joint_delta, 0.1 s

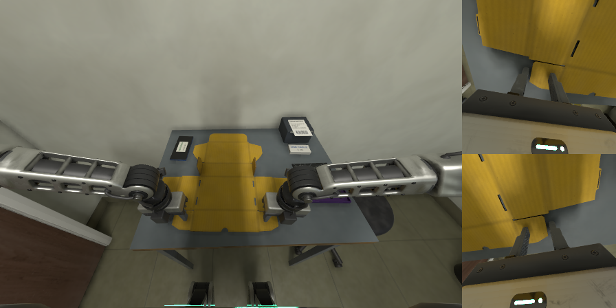R joints 71 47 -108 125 -119 67 -95, 294 -136 815, 0 10 -99, -2 -99 -10, 40. L joints 82 51 -120 126 -117 59 -99, 298 171 815, 0 -10 -99, -1 -99 10, 40. Torso joints 439. Base. Head 0 48. Camera 119 0 1311, 67 0 -74, 0 -100 0

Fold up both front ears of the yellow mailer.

R497481499491497510512499 L495481502493497509515499 B500500500
